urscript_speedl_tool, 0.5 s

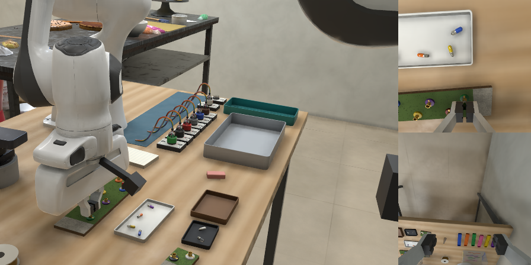R 191 203 259, 0 100 0, -25 0 -97, 80. L -162 413 654, 5 100 -2, -43 0 -90, 4. Camera 444, 3 37 93, 100 -7 0

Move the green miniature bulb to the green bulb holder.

speedl(in_tool([0.000, 0.000, 0.000, 0.00, 0.00, 0.00]), a=5) # right
rq_move(0) # right
speedl(in_tool([0.000, 0.001, 0.000, -0.08, 0.00, 2.14]), a=5) # left
rq_move(243) # left
